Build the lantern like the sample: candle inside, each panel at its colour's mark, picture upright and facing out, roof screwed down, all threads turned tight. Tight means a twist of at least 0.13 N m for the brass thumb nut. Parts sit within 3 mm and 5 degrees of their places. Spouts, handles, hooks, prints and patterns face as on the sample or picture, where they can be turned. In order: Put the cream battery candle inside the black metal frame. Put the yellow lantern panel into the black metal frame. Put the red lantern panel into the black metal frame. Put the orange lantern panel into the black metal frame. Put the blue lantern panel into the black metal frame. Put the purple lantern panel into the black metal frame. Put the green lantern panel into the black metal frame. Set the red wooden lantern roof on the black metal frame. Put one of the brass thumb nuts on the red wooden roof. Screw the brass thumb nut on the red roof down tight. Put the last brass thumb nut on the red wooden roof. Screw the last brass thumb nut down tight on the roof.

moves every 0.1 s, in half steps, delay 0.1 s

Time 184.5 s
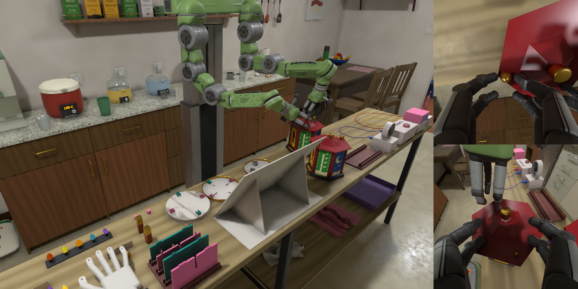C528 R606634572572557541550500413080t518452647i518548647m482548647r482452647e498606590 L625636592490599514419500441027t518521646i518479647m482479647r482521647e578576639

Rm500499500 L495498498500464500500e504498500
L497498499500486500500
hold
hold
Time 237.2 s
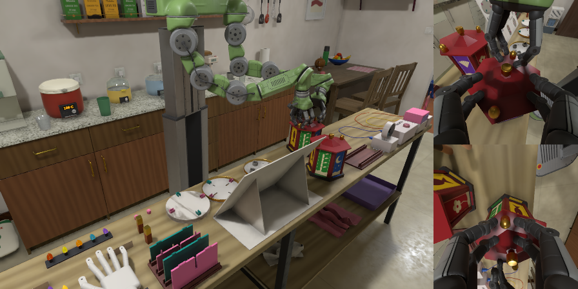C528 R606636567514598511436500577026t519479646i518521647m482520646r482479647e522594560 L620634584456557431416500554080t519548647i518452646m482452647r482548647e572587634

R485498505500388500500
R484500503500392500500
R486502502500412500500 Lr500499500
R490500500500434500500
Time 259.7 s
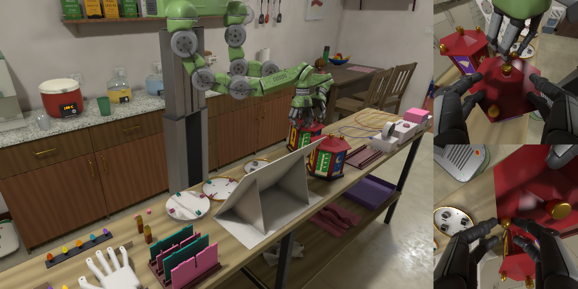C528 R603636561507599484591500541026t519479646i518521646m482520646r482479646e524591564 L620634584456557431416500554080t519548647i518452646m482452647r482548646e572585634

R509500509500390500500
R508500509500390498500
R504500512500388498500
R502498514500388500500
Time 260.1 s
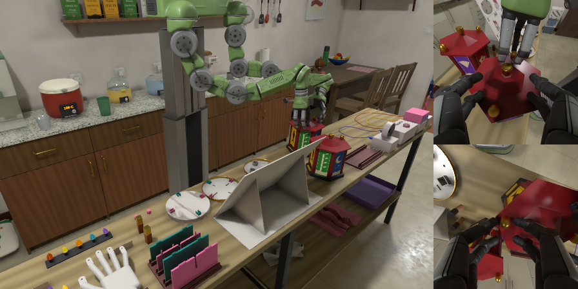C528 R606636563517598494534500594026t519479646i518521646m482520646r482479646e521596562 L620634584456557431416500554080t519548647i518452646m482452647r482548646e572585634

R498500512500388500500 Lm500501500
R498498512500390500500 Lr500499501
R494500513500390500500
R490500514500390500500m500503501
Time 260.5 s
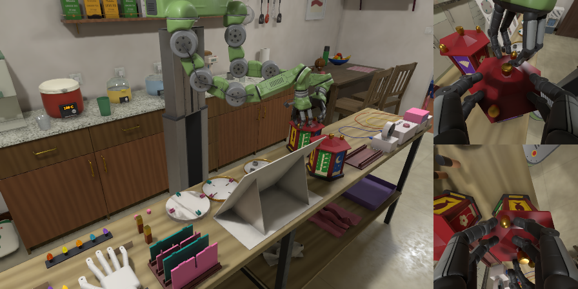C528 R605636566516598508456500590026t519479646i518521646m482519646r482479646e521597560 L620634584455557431416500554080t519548647i518452646m482452647r482548647e572585634

R488500512500388500500
R487498508500388500500
R486498504500390500500
R485502505500394500500
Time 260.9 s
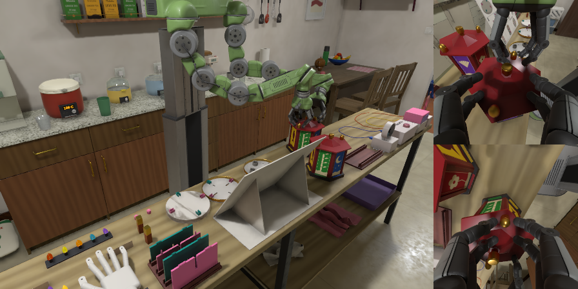C528 R603635568507598516408500540026t519479646i518521646m482521647r482477646e524595559 L620634584455557431416500554080t519548647i518452646m482452646r482548647e572585634

R485504505500410500500
R490498500500432500500 Lr500498500
R491498497500460500500
R496498499500482500500
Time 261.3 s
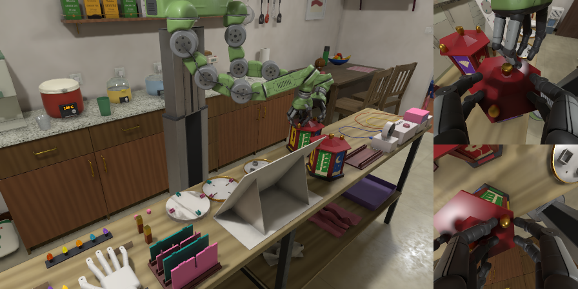C528 R601636569497598517402500480026t519479646i518521646m482521647r482479646e527592559 L620634584455557431416500554080t519548647i518452646m482452646r482548647e572585634

R496500499500494500500
hold
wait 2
R498498500t500504500i500495500m500495500r500504500
hold
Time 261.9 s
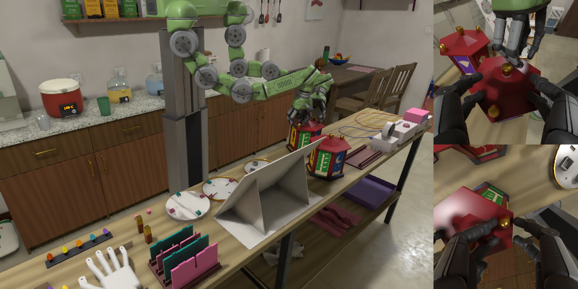C528 R600636569496598517403500477026t519479646i518521646m482521647r482479646e527592559 L620634584455557431416500554080t519548647i518452646m482452646r482548647e572585634

Rt500504500m500495500r500504500
Rt500504500i500495500m500495500r500504500
Rt500505500i500495500m500495500r500504500
Rt500499500r500504500
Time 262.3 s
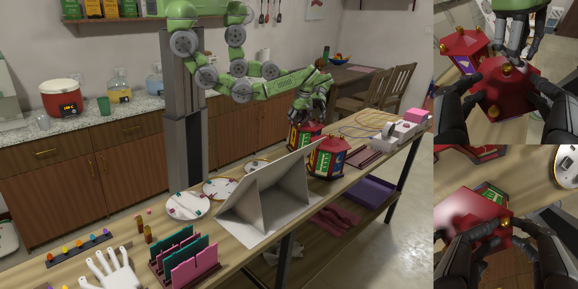C528 R601636569496598517403500477016t519483647i518516646m482515647r482484646e527592559 L620634584455557431416500554080t519548647i518452646m482452646r482548647e572585634

Rt500506497i500491496m500492496r500508497
Rt500519491i500474487m500476487r500523488
Rt500528484i500463476m500466477r500534478
Rt500528485i500463476m500471481
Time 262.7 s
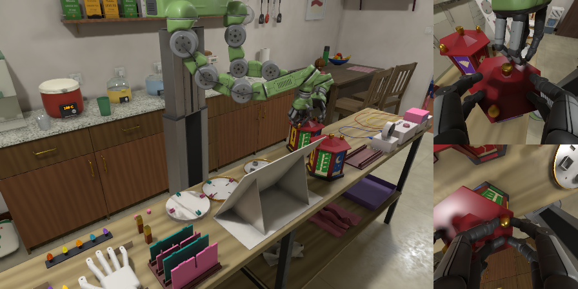C528 R600636569496598517403500477011t519485646i518513646m482504642r482494643e527592559 L620634584455557431416500554080t519548647i518452646m482452646r482548647e572585634

R500498498500510500500r500528482
R502496498500528500500i500464477
R506496497498558500500m500473483
R509496494498590500500i500465478m500474483r500527483
